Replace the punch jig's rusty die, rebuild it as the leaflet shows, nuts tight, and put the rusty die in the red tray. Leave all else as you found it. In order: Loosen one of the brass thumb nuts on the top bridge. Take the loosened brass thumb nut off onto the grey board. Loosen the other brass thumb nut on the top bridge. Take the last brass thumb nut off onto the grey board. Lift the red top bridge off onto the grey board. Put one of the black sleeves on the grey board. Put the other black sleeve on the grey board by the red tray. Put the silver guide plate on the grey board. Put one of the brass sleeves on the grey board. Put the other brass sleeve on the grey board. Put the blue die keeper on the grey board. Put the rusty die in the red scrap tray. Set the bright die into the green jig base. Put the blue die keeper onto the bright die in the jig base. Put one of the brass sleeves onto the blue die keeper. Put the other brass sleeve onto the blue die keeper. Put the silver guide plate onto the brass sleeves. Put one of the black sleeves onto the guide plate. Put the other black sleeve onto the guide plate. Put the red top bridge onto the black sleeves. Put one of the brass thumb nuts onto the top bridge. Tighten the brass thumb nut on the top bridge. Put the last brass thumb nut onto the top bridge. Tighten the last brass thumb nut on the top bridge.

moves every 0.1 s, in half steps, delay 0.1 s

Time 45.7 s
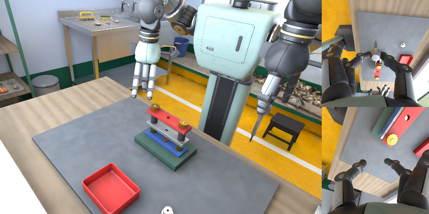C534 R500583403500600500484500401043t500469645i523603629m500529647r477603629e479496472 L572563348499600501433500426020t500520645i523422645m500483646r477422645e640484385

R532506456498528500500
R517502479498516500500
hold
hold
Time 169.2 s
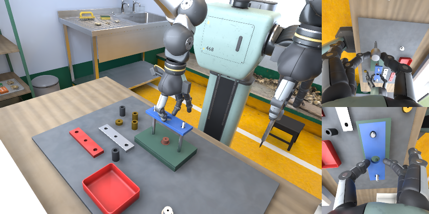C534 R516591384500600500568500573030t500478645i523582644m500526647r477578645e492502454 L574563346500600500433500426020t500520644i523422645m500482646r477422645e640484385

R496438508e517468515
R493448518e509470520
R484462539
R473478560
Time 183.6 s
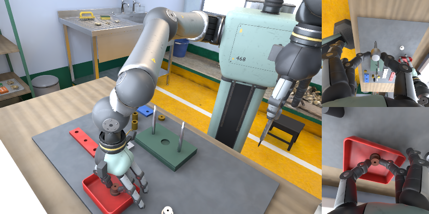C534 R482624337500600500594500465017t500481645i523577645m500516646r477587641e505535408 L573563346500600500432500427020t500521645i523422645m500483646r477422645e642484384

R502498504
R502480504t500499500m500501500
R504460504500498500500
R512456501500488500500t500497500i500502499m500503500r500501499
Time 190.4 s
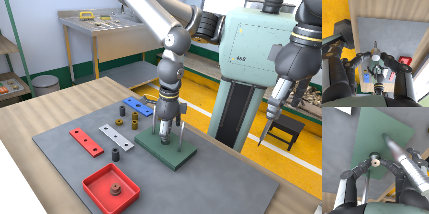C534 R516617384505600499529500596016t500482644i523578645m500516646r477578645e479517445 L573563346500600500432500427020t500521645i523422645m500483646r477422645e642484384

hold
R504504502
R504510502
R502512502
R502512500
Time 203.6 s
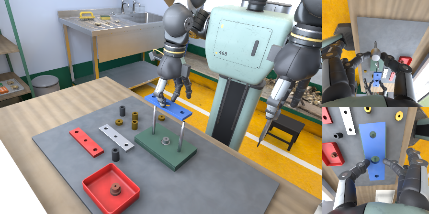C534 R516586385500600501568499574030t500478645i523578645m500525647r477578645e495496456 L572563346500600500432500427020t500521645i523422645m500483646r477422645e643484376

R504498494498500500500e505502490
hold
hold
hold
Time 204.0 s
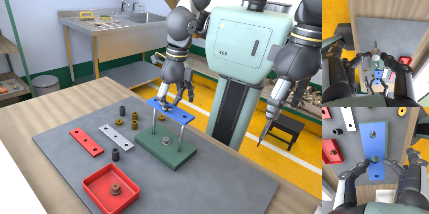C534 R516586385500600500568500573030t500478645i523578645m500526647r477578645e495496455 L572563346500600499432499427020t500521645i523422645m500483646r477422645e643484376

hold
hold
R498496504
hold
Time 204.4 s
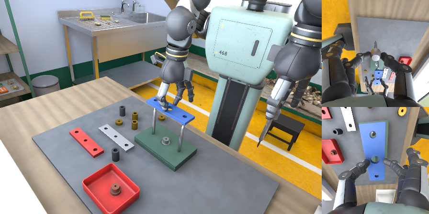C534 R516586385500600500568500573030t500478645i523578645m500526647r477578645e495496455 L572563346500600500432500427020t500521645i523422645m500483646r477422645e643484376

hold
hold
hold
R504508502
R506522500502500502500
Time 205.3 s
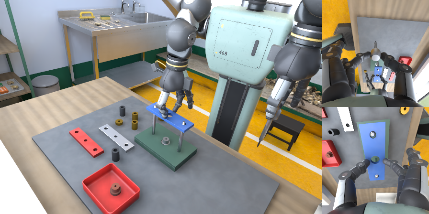C534 R517595384499600501568500573030t500478645i523578645m500526647r477578645e494502452 L572563346500600500432500427020t500521645i523422645m500483646r477422645e643484376

R502544504
R502544504
R502544504e497522486
R502544504
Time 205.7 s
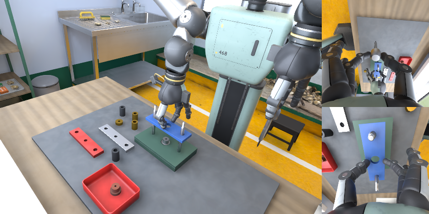C534 R517606384499600501568500573030t500478645i523578645m500525647r477578645e492507449 L572563346500600500432500427020t500521645i523422645m500483646r477422645e643484376

R502540504
R502538504
R502530504
R502522504
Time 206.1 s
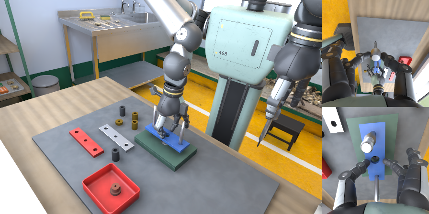C534 R516615384499600500568501573008t500481644i523578645m500507640r477578645e491512447 L572563346500600500432500427020t500521645i523422645m500483646r477422645e643484376

R511526511t500526485m500491497
R509520512m500492498r500499500
R509512512m500491497
Rm500490495
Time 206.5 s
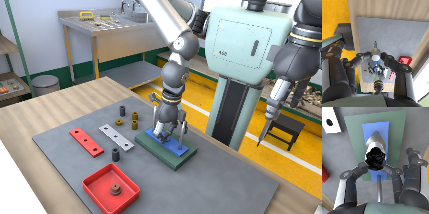C534 R516619383498600500568501573000t500483644i523578645m500495634r477577645e491514445 L572563346500600500432500427020t500521645i523422645m500483646r477422645e644484376

R500498504500500500500
R500498502
Rt500526485
hold
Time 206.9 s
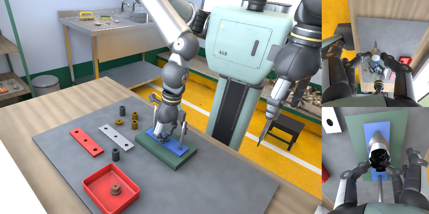C534 R516619383498600500568502573000t500485643i523578645m500496635r477577645e491514445 L572563346500600499432499427020t500521645i523422645m500483646r477422645e643484376

Rm500488493
Rt500524486i500499500m500488493
Rt500518490i500495502m500495498r500494503
Rt500495502i500517490m500518511r500520489
Ri500526483m500514511r500526484
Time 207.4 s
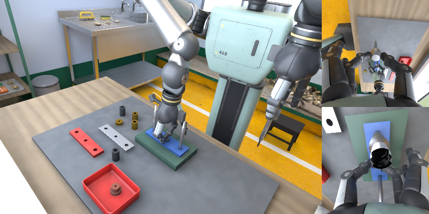C534 R516619383498600500568501573000t500486643i523576646m500497635r477576646e491514445 L572563346500600500432500427020t500521645i523422645m500483646r477422645e643484376

Rm500513510
Rm500505505
Ri500505496m500503504r500504496
Rt500499500m500502503
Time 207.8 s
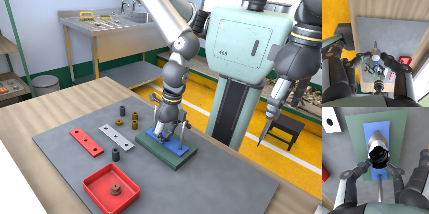C534 R516619383498600500568501573006t500481645i523601630m500505643r477602630e491514445 L572563346500600499432499427020t500521645i523422645m500483646r477422645e643484376

Rt500501500m500501503
Rt500501500m500501503
Rm500500503
Rt500506498i500499501m500497499
Rt500518492i500495504m500480488r500501499
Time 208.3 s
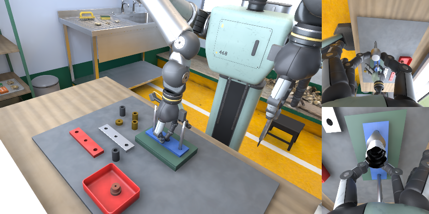C534 R516618383498600500568501573003t500482645i523603629m500502645r477599633e491514445 L572563346500600499432499427020t500521645i523422645m500483646r477422645e643484376

Rt500529485i500494505m500467474r500498501
Rt500527485i500494505m500467474r500494505
Rt500520490i500494505m500476483r500491507
Rt500496502i500505496m500507505r500509493
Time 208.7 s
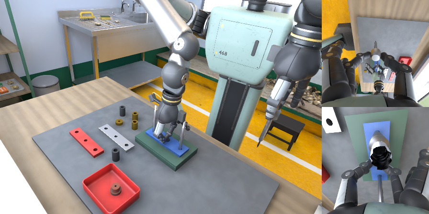C534 R516619383498600500568501573000t500488643i523597634m500499642r477593637e491514445 L572563346500600500432500427020t500521645i523422645m500483646r477422645e643484376

Rt500498502m500508505
hold
hold
Rt500502500
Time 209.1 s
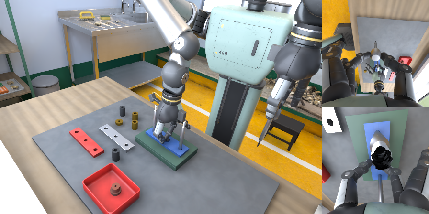C534 R516619383498600500568501573000t500484645i523602630m500500643r477600631e491514445 L572563346500600499432499427020t500521645i523422645m500483646r477422645e643484376

Rt500503499
hold
Rt500504499
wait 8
Rt500499499m500507502
Rt500501498i500497502m500503501r500500499
Ri500495504r500498501
Rt500505498i500494505m500499500r500498502
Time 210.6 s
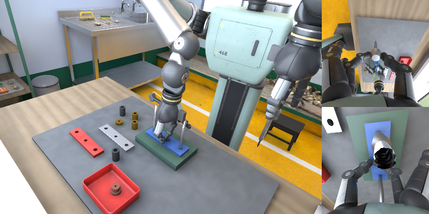C534 R516619383498600500568501573000t500485644i523601631m500501643r477599632e491514445 L572563346500600500432500427020t500521645i523422645m500483646r477422645e643484376

Rt500504499i500494505m500500501r500495504
Rt500502500i500494505m500503502r500498502
Ri500494504r500499501
Lt500487495m500518493
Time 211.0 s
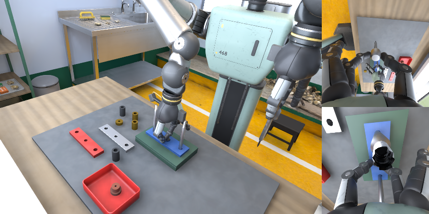C534 R516619383498600500568501573000t500486644i523594636m500500643r477595636e491514445 L572563346500600499432499427020t500521645i523422645m500483646r477422645e643484376

Rt500502499i500498501r500501499
Ri500499500
Rr500501499
Rr500499500
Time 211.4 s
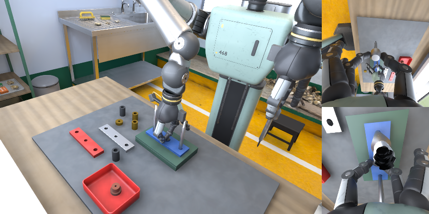C534 R516619383498600500568501573000t500486644i523590638m500501643r477595636e491514445 L572563346500600499432499427020t500520644i523422645m500482646r477422645e643484376

Ri500501500r500498501
Rr500497502
Rr500497502
hold
hold
hold
hold
hold
Rm500502502
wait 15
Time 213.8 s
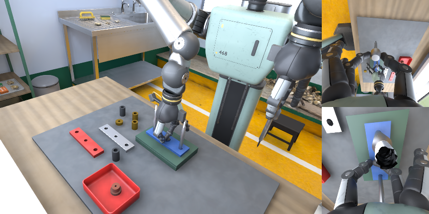C534 R516619383498600500568501573000t500486644i523591638m500501643r477591638e491514445 L572563346500600499432499427020t500520644i523422645m500482646r477422645e643484376

Rt500503499
R500498504t500499500i500502499m500506502r500502499
R500480504t500492501i500506495m500517504r500507495
R500456504t500484500i500510492m500527503r500510492
R498432504t500484501m500525502r500510492
R494420506t500488500i500507494m500516500
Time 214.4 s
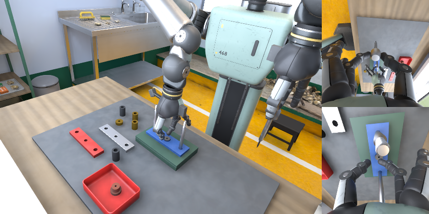C534 R516611383498600500568501573030t500475645i523599632m500522647r477599632e491509448 L572563346500600500432500427020t500520644i523422645m500482646r477422645e643484376

R487412515t500494500
R475410523
R462418534e491456553
R450438547e485464557
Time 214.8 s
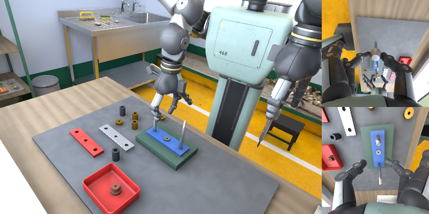C534 R511592388498600500568501573043t500469645i523602629m500529647r477603629e490500458 L572563346500600500432500427020t500520644i523422645m500482646r477422645e643484376

R441462555m500499500e473480560
R437488558502500498500e467496556
R437518558
R441542555
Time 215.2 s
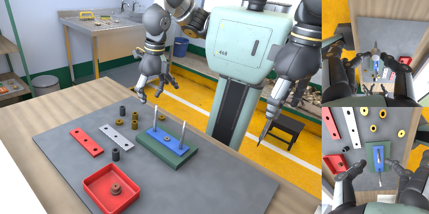C534 R496590401500600500568500573042t500469645i523603629m500529647r477603629e483498471 L572563346500600500432499427020t500520644i523422645m500482646r477422645e643484376

R451564549
R462578538500500500500
R475584525
R487578515
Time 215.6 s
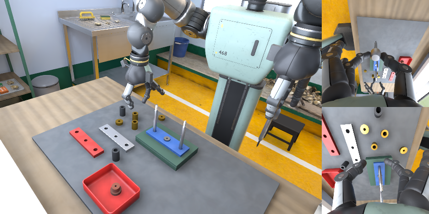C534 R489605408500600500568500573042t500469645i523603629m500529647r477603629e475507476 L572563347500600499432500427020t500520644i523422645m500482646r477422645e643484376

R494558508500500500500
R500534504
R502512502
hold
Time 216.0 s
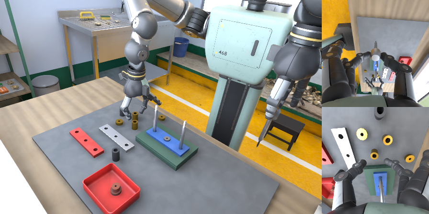C534 R488614409500600500568500573042t500469645i523603629m500529647r477603629e472511475 L572563346500600499432500427020t500520644i523422645m500482646r477422645e643484376

hold
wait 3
R502500500
hold
hold
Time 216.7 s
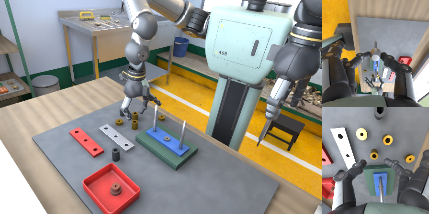C534 R488614409500600500568500573042t500469645i523603629m500529647r477603629e472512475 L572563346500600499432500427020t500520644i523422645m500482646r477422645e643484376

hold
R500518502t500503500m500496500
R498538500t500505500m500495500e487536489
R498542500m500495500e483548489
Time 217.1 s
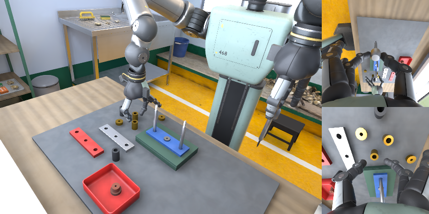C534 R488620408500600500568500573036t500471645i523603629m500525647r477603629e471515474 L572563346500600499432499427020t500520644i523422645m500482646r477422645e643484376

R498534502t500505500m500495500
R500518502t500505500m500495500
Rt500505500m500495500
Rt500505500m500495500
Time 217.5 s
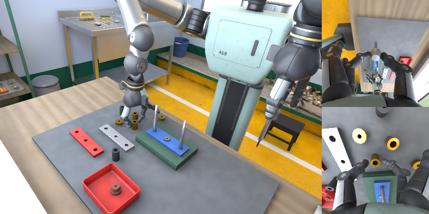C534 R487623408500600500568500573027t500476645i523603629m500521647r477603629e470519473 L572563346500600499432500427020t500520644i523422645m500482646r477422645e643484376

Rt500505500m500495500
Rt500505500m500495500
Rt500501500m500499500 Lm500519492
Rt500503499i500498502m500494498r500498502
Rt500506497i500496504m500489495r500495504
R502494502t500508497i500494505m500486494r500494505
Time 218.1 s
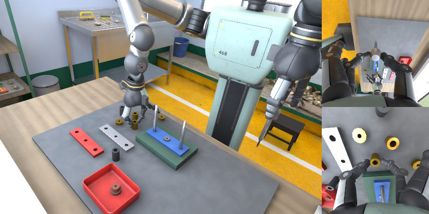C534 R487623408500600500568500573021t500479645i523602629m500518647r477602629e470519473 L572563346500600499432500427020t500520644i523422645m500482646r477422645e643484376

R502474502i500494505m500487495r500494505
R502446502t500508497i500494505r500494505
R504418500i500494505r500494505
R510398495i500493505r500493505
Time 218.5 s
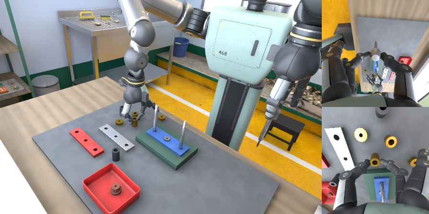C534 R487616408500600500568500573019t500480644i523596635m500516646r477595635e471514475 L572563346500600500432500427020t500520644i523422645m500482646r477422645e643484376

R517394487m500487496
R527394480e540434492
R539402472i500496503r500496502e553426481
R550410461i500495503m500487495r500496503e556440469
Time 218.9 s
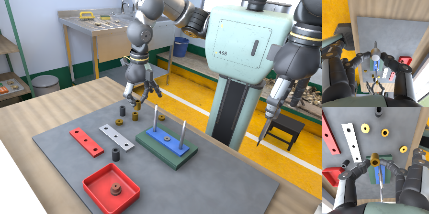C534 R492593405500600500568500573019t500480644i523589640m500516647r477589640e479501475 L572563346500600499432500427020t500520644i523422645m500482646r477422645e643484376

R563432452i500496502r500495503e562452455
R573446444i500499500e569456444
R579470438i500499500r500500499e565476434
R583488435i500497502r500500499e558496429
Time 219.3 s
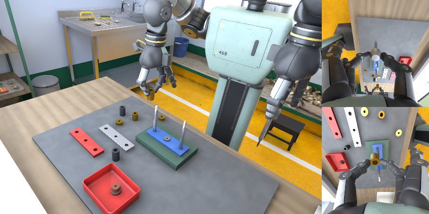C534 R506580393500600500568500573019t500480644i523585642m500516647r477584643e492492464 L572563346500600499432500427020t500520644i523422645m500482646r477422645e643484376

R585506435i500495502r500498501e554510425
R581516439r500495503e552518427
R567522450e547520439
R550520463i500497501r500497501
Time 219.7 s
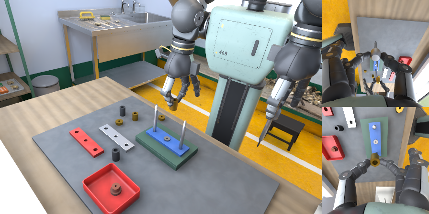C534 R523582379500600501568499573019t500480644i523580644m500516647r477582644e504495449 L572563346500600500432500427020t500520644i523422645m500482646r477422645e643484376

R527510482
R508502498
Rr500498501
hold
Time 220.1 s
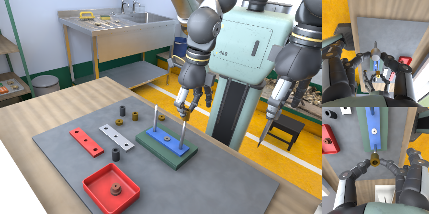C534 R528584375500600500568500573019t500480644i523578645m500516647r477579644e506496446 L572563346500600500432499427020t500520644i523422645m500482646r477422645e643484376

hold
hold
hold
R498498504
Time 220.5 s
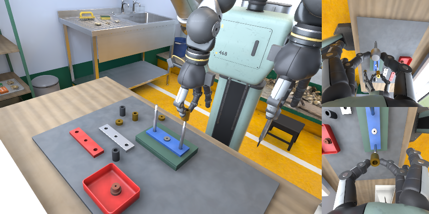C534 R528584375500600500568500573019t500480644i523578645m500516647r477577646e506496446 L572563346500600500432500427020t500520644i523422645m500482646r477422645e643484376

hold
hold
R500498504
hold
R502504504
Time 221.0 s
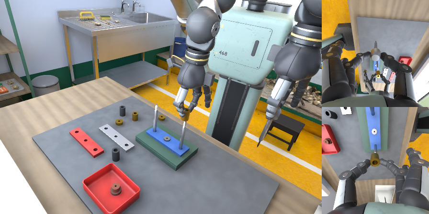C534 R528584375500600500568500573019t500480644i523578645m500516647r477577646e506496446 L572563346500600500432500427020t500520644i523422645m500482646r477422645e643484376

R504518502504500498500
R506530502
R504536502
R502542504
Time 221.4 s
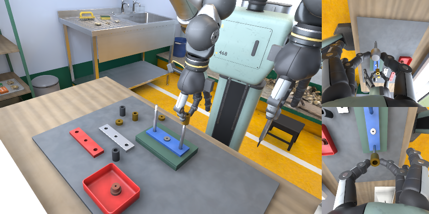C534 R529591375501600502568498573019t500480644i523578645m500516647r477577646e505499444 L572563346500600500432500427020t500520644i523422645m500482646r477422645e643484376

R500548504
R500556504
R500562504
R500564504
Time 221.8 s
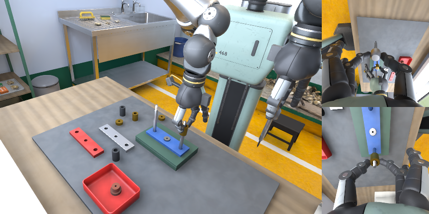C534 R529602375501600502568498573018t500480644i523578645m500516646r477577646e503506441 L572563346500600499432499427020t500520644i523422645m500482646r477422645e643484376

R500562504
R502550504
R500532504
R500516504
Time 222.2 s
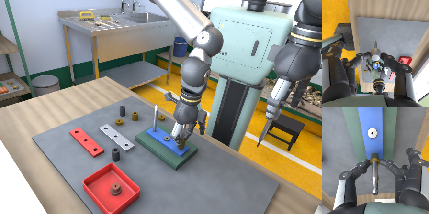C534 R529614375501600502568498573018t500480644i523578645m500516646r477577646e501513438 L572563346500600500432500427020t500520644i523422645m500482646r477422645e643484376

R500506504
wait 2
Rt500504499m500494498
Rt500501500m500499500
Rt500499500m500501500
hold
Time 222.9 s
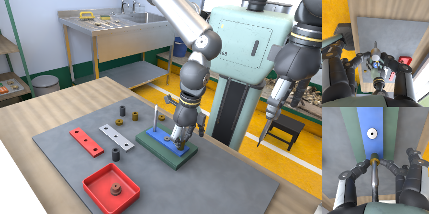C534 R529615375501600502568498573022t500478645i523578645m500517647r477577646e501513438 L572563346500600500432499427020t500520644i523422645m500482646r477422645e643484376

Rt500499500m500501500
R500494502t500499500m500501500e506494498
R500470504t500495500i500502499m500505500r500502499e506480506
R496440506t500491500i500512494m500509500r500513493e505466516
R489414515t500493500i500517491r500519489e500454530
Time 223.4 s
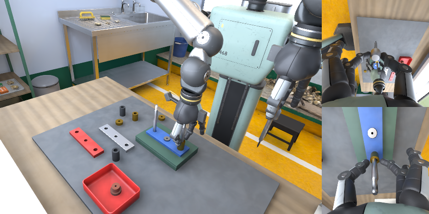C534 R529608375501600502568498573029t500474645i523581644m500521647r477580644e501509440 L572563346500600500432500427020t500520644i523422645m500482646r477422645e643484376

R479402525t500496500i500516490m500506500r500519488e494446542
R462404544t500499500i500512491r500512491
R449424559i500508493r500508493
R436448572500500500500i500509492
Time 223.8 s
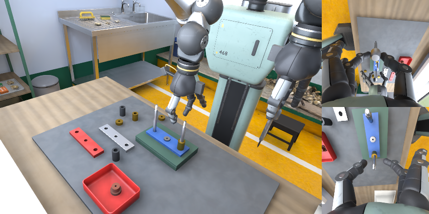C534 R522589383501600502568498573039t500471645i523595636m500527647r477599632e497498452 L572563346500600500432499427020t500520644i523422645m500482646r477422645e643484376

R428470580r500504497
R428494584500500500500i500507494
R428510584i500504496e448502579
R430526580i500504496e452512575
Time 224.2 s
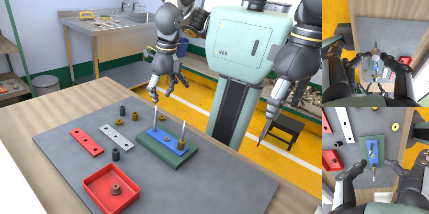C534 R506587401501600501568499573039t500471645i523602630m500527647r477603629e485496470 L572563346500600500432500427020t500520644i523422645m500482646r477422645e643484376

R432540580500500502500i500501499e452522571
R438554573e453532561
R443564565e457538550
R453576557500500500500e462544538
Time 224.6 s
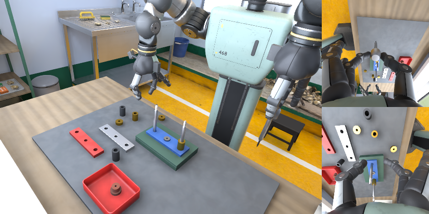C534 R491601418501600501568499573039t500471645i523603629m500527647r477603629e475502485 L572562347500600499432499427020t500520644i523422645m500482646r477422645e643484376

R466578542498500500500e463552526
R479568527e467556512
R493544512e480540499
R500522504500500502500
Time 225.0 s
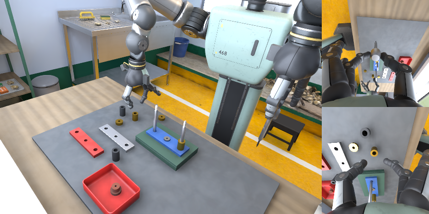C534 R487614423501600500568499573039t500471645i523603629m500527647r477603629e468512489 L572563347500600499432500427020t500520644i523422645m500482646r477422645e643484376

hold
hold
hold
hold
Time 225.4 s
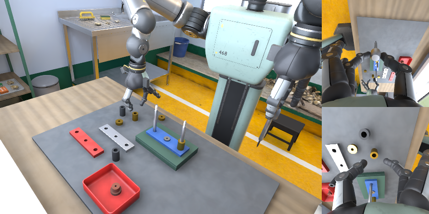C534 R487614423500600500568500573039t500471645i523603629m500527647r477603629e468513488 L572563347500600499432499427020t500520644i523422645m500482646r477422645e643484376

hold
R498520500t500503500m500496500
R496540500t500505500m500495500
R498544502m500495500e489534487
R500536500t500505500m500495500e487538491
